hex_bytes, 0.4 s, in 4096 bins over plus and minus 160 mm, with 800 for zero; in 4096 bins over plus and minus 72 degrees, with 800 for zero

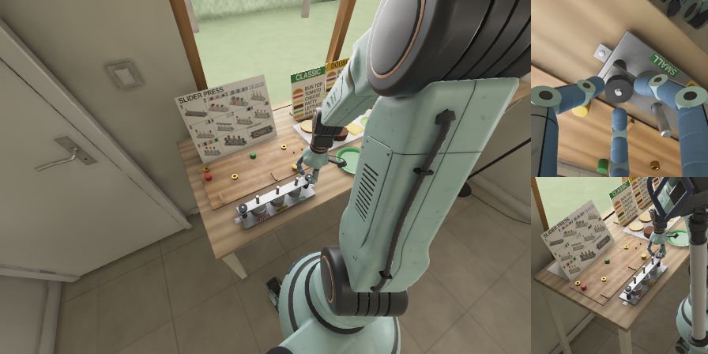R 175 567 412, 0 100 0, -85 0 -53, 35, tips 0 -26 147, 22 13 147, -22 13 147. Base. Head -30 55. Camera 670, 0 82 58, 100 0 0

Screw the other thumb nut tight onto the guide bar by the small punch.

7FE7FF846801801418C0D800800800800800800800800800800800800800800
